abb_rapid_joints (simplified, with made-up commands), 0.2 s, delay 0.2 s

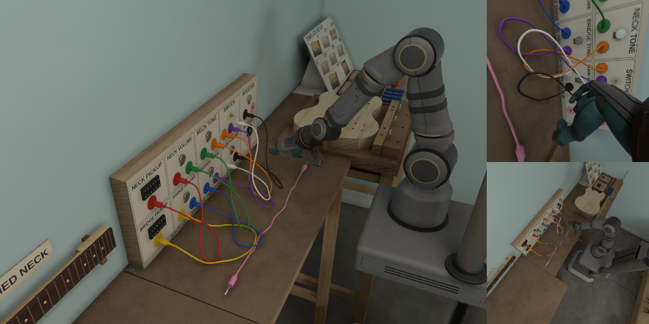R joints 9 10 -1 138 28 -21 -68, 460 -115 100, 18 -57 -80, 96 26 3, 24, tips 13 14 90, 13 64 91, 5 37 63. Torso joints 588. Base. Camera 89 961 797, 37 -76 -53, -90 -43 -2
MoveAbsJ [8.7,9.6,-1.2,138.2,27.8,-20.7,-67.7], v10, fine, tool0;
g_MoveTo 23.5;
Set_thumb [13.3,14.5,90.3];
Set_index [13.4,64.2,91.3];
Set_middle [5.0,37.0,62.6];
Set_torso [587.7];
Set_base [0.0,0.0,0.0];

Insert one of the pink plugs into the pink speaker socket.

MoveAbsJ [21.4,17.4,-1.6,135.4,22.4,-23.3,-62.4], v300, fine, tool0;
g_MoveTo 23.8;
Set_thumb [13.2,14.5,90.4];
Set_index [13.1,64.2,91.2];
Set_middle [5.0,37.0,62.7];
